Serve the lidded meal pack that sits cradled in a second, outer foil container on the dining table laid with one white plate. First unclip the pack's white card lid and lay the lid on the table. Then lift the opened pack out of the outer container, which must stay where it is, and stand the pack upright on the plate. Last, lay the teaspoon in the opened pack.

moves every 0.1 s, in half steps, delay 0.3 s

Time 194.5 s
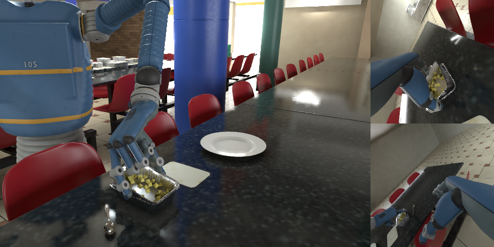C518 R336551442588548506498516401154t526483696i537667699m507668700r478668694e190458497 L469600429535590475556501583078t526495699i526356700m511428601r481431590e468457546

hold
hold
hold
hold
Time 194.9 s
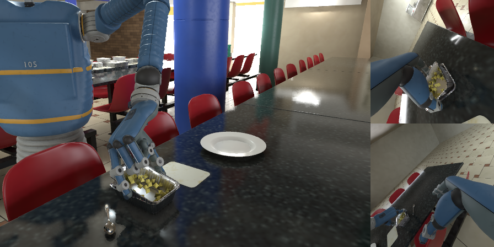C518 R336551442588548506498516401154t526483696i537667699m507668700r478668694e190458497 L469600429535590475556501583078t526495699i526356700m511428601r481431590e468457546

hold
hold
hold
hold
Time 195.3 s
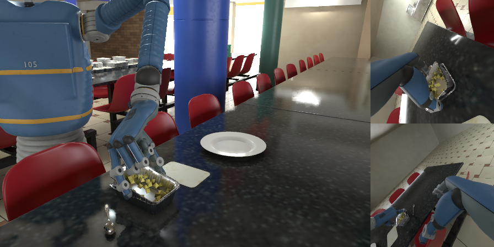C518 R336551442588548506498516401154t526483696i537667699m507668700r478668694e190458497 L469600429535590475556501583078t526495699i526356700m511428601r481431590e468457546

hold
hold
hold
hold
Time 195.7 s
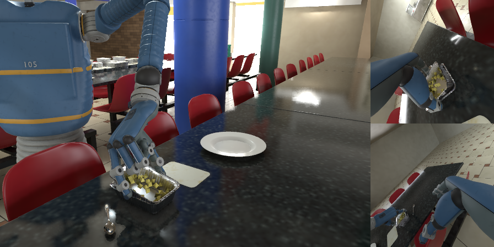C518 R336551442588548506498516401154t526483696i537667699m507668700r478668694e190458497 L469600429535590475556501583078t526495699i526356700m511428601r481431590e468457546

hold
hold
hold
hold
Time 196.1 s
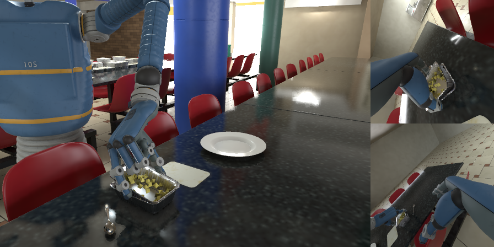C518 R336551442588548506498516401154t526483696i537667699m507668700r478668694e190458497 L469600429535590475556501583078t526495699i526356700m511428601r481431590e468457546

hold
hold
hold
hold
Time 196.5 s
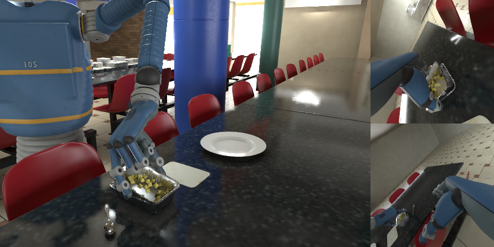C518 R336551442588548506498516401154t526483696i537667699m507668700r478668694e190458497 L469600429535590475556501583078t526495699i526356700m511428601r481431590e468457546

hold
hold
hold
hold
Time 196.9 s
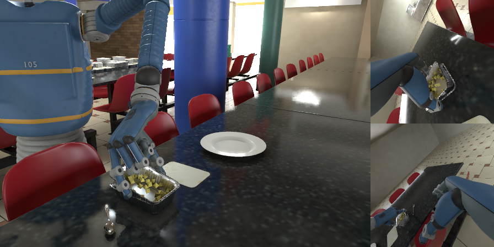C518 R336551442588548506498516401154t526483696i537667699m507668700r478668694e190458497 L469600429535590475556501583078t526495699i526356700m511428601r481431590e468457546

hold
hold
hold
hold
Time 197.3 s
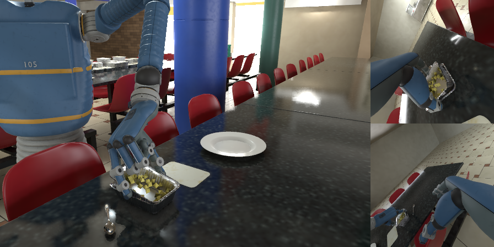C518 R336551442588548506498516401154t526483696i537667699m507668700r478668694e190458497 L469600429535590475556501583078t526495699i526356700m511428601r481431590e468457546

hold
hold
hold
hold
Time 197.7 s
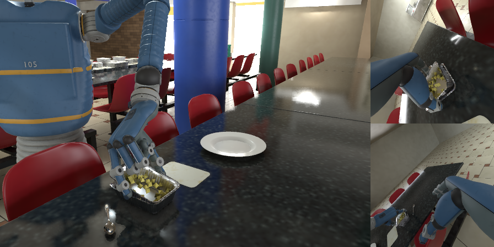C518 R336551442588548506498516401154t526483696i537667699m507668700r478668694e190458497 L469600429535590475556501583078t526495699i526356700m511428601r481431590e468457546

hold
hold
hold
hold
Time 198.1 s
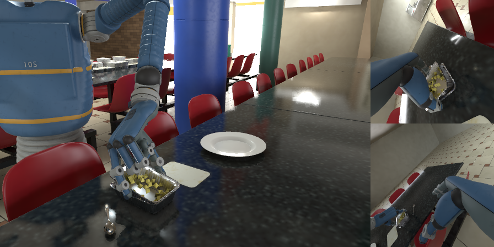C518 R336551442588548506498516401154t526483696i537667699m507668700r478668694e190458497 L469600429535590475556501583078t526495699i526356700m511428601r481431590e468457546

hold
hold
hold
hold
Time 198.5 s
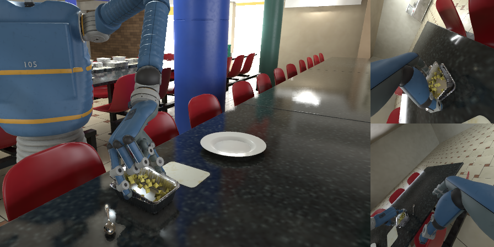C518 R336551442588548506498516401154t526483696i537667699m507668700r478668694e190458497 L469600429535590475556501583078t526495699i526356700m511428601r481431590e468457546

L496492502498500496500
L496488504495500494500
L494486505495500492500
L494484505495498490500
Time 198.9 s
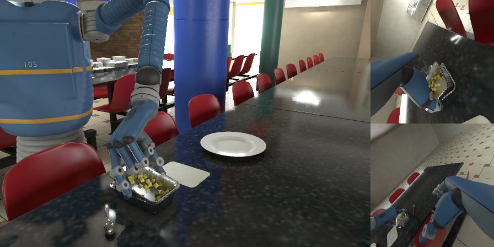C518 R336551442588548506498516401154t526483696i537667699m507668700r478668694e190458497 L469600429535590475556501583078t526495699i526356700m511428601r481431590e468457546

L494484503495500490500
L494484503495500490500
L496480502495500490500
L494476503495500488500e447478463
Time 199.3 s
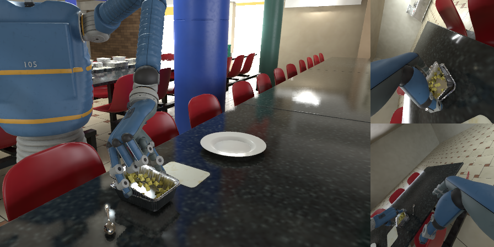C518 R336551442588548506498516401154t526483696i537667699m507668700r478668694e190458497 L469598430538588473556501583078t526495699i526356700m511428601r481431590e464453543

L496472502495500488500e440476461
L494472505495500488500e445480465
L496480504
hold
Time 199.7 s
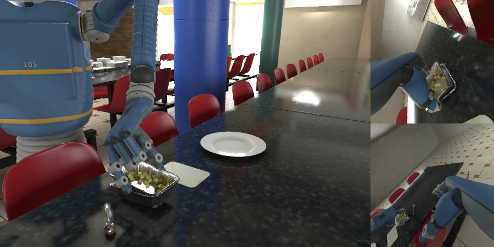C518 R336551442588548506498516401154t526483696i537667699m507668700r478668694e190458496 L468596430543585470556502583078t527495699i526356701m511428601r481431590e457448539

hold
hold
hold
hold
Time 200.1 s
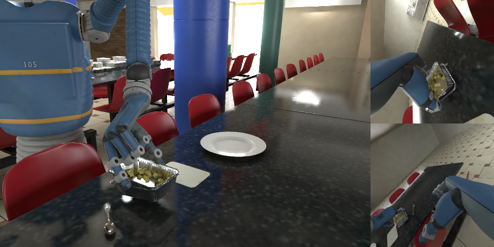C518 R336551442588547506498517401154t526483696i537667699m507668700r478668694e190458497 L468593430547582467556501583077t526495699i526356701m511428601r481431590e450444537

hold
hold
hold
hold
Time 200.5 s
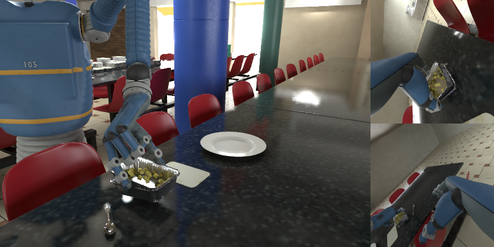C518 R336551442588548506498516401154t526483696i537667699m507668700r478668694e190458497 L468593430547582468556501583078t527495699i526356701m511428601r481431590e450444536

hold
hold
hold
hold
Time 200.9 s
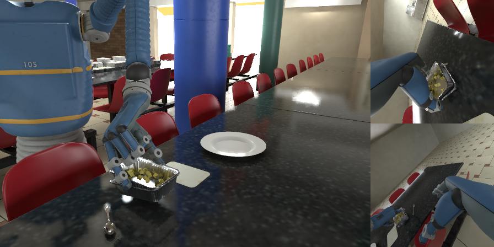C518 R336551442588548506498516401154t526483696i537667699m507668700r478668694e190458497 L468593430547582468556501583077t527495699i526356701m511428601r481431590e450444536

hold
hold
hold
hold
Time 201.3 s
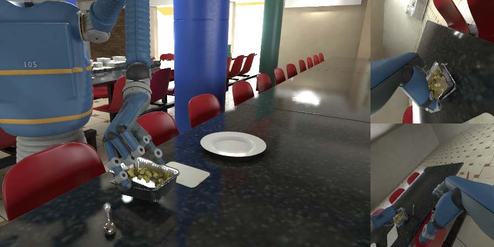C518 R336551442588548506498516401154t526483696i537667699m507668700r478668694e190458497 L468593430547582468556501583078t527495699i526356701m511428601r481431590e450444536

hold
hold
hold
hold
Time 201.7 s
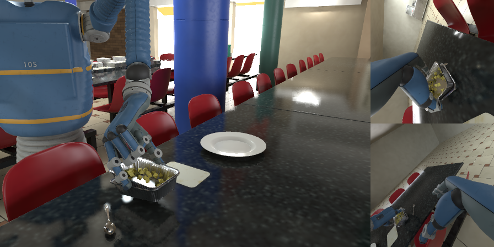C518 R336551442588548506498516401154t526483696i537667699m507668700r478668694e190458497 L468593430547582468556501583078t527495699i526356701m511428601r481431590e450444536

hold
hold
hold
hold
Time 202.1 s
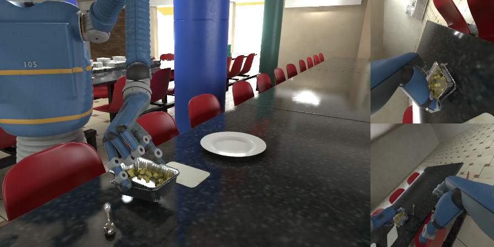C518 R336551442588548506498516401154t526483696i537667699m507668700r478668694e190458497 L468593430547582468556501583078t527495699i526356701m511428601r481431590e450444536

hold
hold
hold
hold
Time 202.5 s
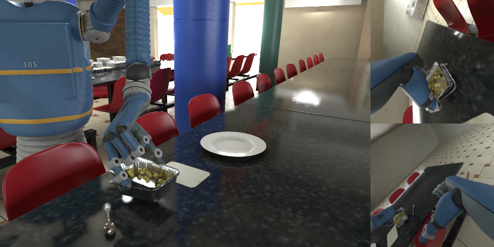C518 R336551442588548506498516401154t526483696i537667699m507668700r478668694e190458497 L468593430547582468556501583078t527495699i526356701m511428601r481431590e450444536

hold
hold
hold
hold
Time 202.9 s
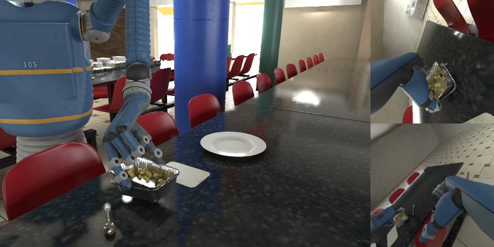C518 R336551442588548506498516401154t526483696i537667699m507668700r478668694e190458497 L468593430547582468556501583078t527495699i526356701m511428601r481431590e450444536

hold
hold
hold
hold
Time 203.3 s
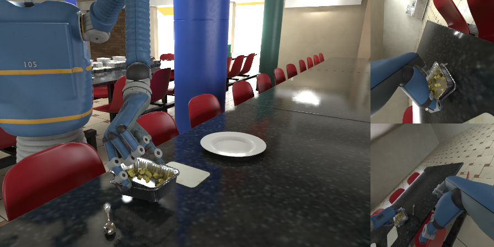C518 R336551442588548506498516401154t526483696i537667699m507668700r478668694e190458497 L468593430547582468556501583078t527495699i526356701m511428601r481431590e450444536

hold
hold
hold
hold
